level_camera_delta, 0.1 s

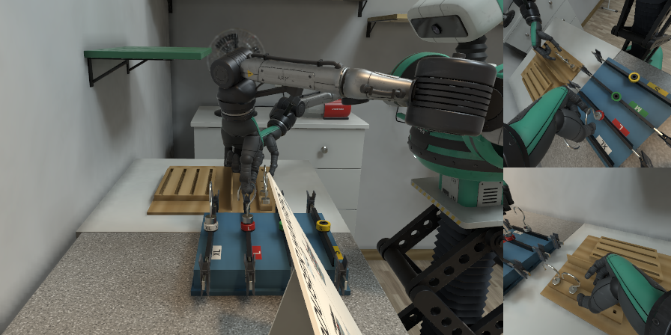R 34 346 1065, 9 82 -56, -99 0 -16, 20, tips 15 23 124, 15 72 125, 6 43 74, -10 40 66, -21 39 59. L -1 269 738, -5 94 -34, -21 -34 -92, 9, tips 14 -30 124, 15 -64 126, 6 -43 74, -10 -40 66, -21 -39 60. Base. Camera 421, 1 30 95, 100 -2 0

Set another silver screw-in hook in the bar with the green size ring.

R500498500500500500499t500500500i500500500m500500500l500500500 L499485499499438501507t499504500i500496500m500500501r500500501l500500500 B500500500
